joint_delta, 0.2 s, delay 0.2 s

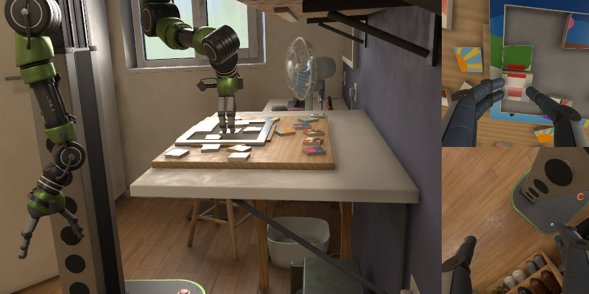R joints -8 -30 41 -25 -49 -19, -105 -267 676, -8 11 -99, 67 74 3, 126, tips 0 -75 146, 12 74 147, -12 74 147. L joints -53 12 71 -28 -111 -48, 362 -76 926, 0 -1 -100, 14 99 -1, 34, tips 0 26 145, 12 -25 147, -12 -25 147. Torso joints 845. Base. Camera 422 -1253 1166, -7 97 -25, 100 6 -5

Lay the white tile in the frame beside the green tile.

Ri500500500m500500500 L502506473507520508485t500487496i500510497m500510497 B500500500
